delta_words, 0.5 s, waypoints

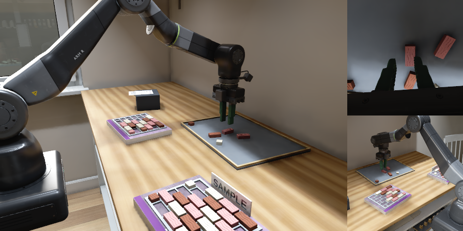R 184 315 863, 0 100 0, 55 0 -84, 28. Base. Camera 370, -1 32 95, 100 2 0

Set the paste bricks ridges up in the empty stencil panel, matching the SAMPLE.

R right 15 down 11 near 3 cw 4 B500500500
